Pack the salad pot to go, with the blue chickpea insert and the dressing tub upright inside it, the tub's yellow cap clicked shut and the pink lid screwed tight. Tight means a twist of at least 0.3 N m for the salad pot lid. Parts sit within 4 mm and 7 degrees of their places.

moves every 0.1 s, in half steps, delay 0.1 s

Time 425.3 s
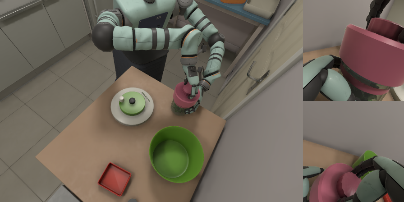C559 R551631343502600499524499403050t512507605i518571606m503569605e470589363 L552659344412542480478500598081t512509603i517410602m503410605e609647445

Ri500489500m500501500
Ri500501500
Ri500501500m500501500
hold
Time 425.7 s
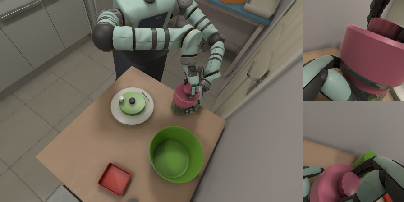C559 R551631343501600500524500403048t512508605i518569605m503569605e470589363 L552659344412542480478501598081t512509603i518409602m503410605e609647445

Rt501511499
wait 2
Rt501512500m500500501
Rt501513500
hold
Rt501511499
Ri500499500
hold
R499522498501500502500
Rt501512500
hold
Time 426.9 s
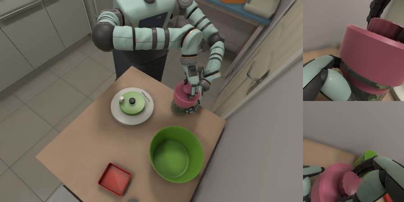C559 R551631343501600500525500403047t512510605i518570605m503570605e470589363 L552659344412542480478500598081t512509603i518409602m503410605e609647445

Rt501512500 Lt502469502m500518501
Rt501512499
Rt501509498i500494500m500497500
Rt502518496i500487499m500494500
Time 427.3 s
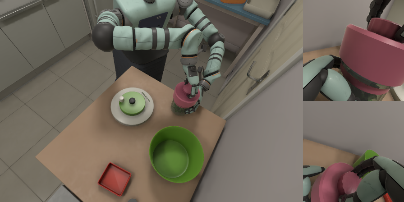C559 R551631343501600501525501403044t512513605i518570605m503570605e470589363 L552659344412542480478501598081t512509603i518409602m503410605e609647445

Rt503527492i500481497m500490499
hold
Rt503528492i499481497m500490498
R499522498501504502500
R499522498501510502500
